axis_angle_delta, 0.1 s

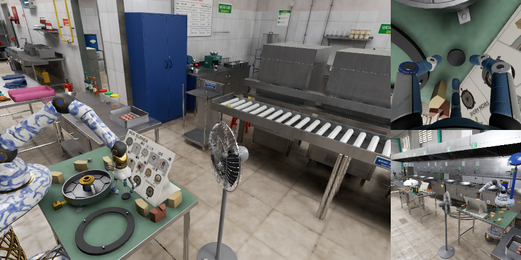R 337 -417 62, 0 -1 -100, 92 -39 0, 62, tips 0 -39 147, 34 19 146, -33 19 147. Base. Camera -374 -1114 880, 83 35 -44, 40 -92 3

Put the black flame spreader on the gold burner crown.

position: 0.1 0.0 -2.1; gripper: 6.2; thumb: 0.0 0.0 0.0; index: 0.0 0.0 0.0; middle: -0.1 0.0 0.0
